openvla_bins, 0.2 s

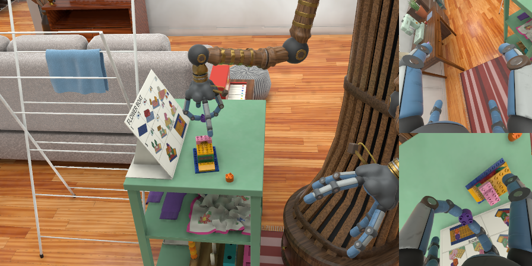R 19 -58 1803, 8 84 53, -98 17 -13, 27, tips 0 -24 162, 117 0 176, 0 23 162, -123 0 174. L 343 211 1107, -71 62 34, -17 -61 77, 195, tips 0 110 179, 110 0 179, 0 -110 179, -110 0 179. Base. Camera 1869, -7 -82 -57

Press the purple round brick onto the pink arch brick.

120 147 102 126 110 118 16 128 128 128 128 128 128 128 128 128 131 128 130 128 128 128 128 128 128 255 128 128 128 128 128 128 128 128 128 128 128 128 128 128 128
